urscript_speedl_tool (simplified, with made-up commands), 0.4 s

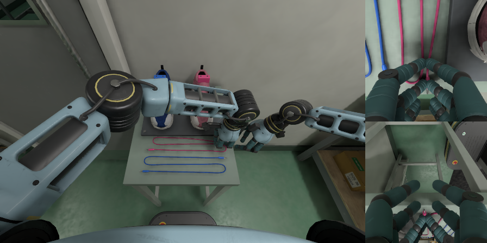R 228 549 272, -44 90 0, 0 0 -100, 17, tips 19 -16 131, 19 17 131, -19 17 131, -19 -16 131. L 145 533 272, -6 100 5, 1 -5 100, 0, tips 19 5 131, 19 -7 132, -19 -4 131, -19 7 130. Base. Head 0 55. Camera 1371, 0 83 56, 100 0 0

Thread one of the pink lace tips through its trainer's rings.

right: speedl(in_tool([0.000, 0.000, 0.000, 0.00, 0.00, 0.00]), a=5)
right: rq_move(216)
right: set_thumb([0.000, 0.000, 0.000])
right: set_index([0.000, 0.000, 0.000])
right: set_middle([0.000, 0.000, 0.000])
right: set_ring([0.000, 0.000, 0.000])
left: speedl(in_tool([-0.036, 0.000, 0.000, 0.06, -0.07, -0.01]), a=5)
left: rq_move(254)
left: set_thumb([0.000, 0.000, 0.000])
left: set_index([0.000, 0.000, 0.000])
left: set_middle([0.000, 0.000, 0.000])
left: set_ring([0.000, 0.000, 0.000])
set_base([0.000, 0.000, 0.000])
set_head([0.00, 0.00])
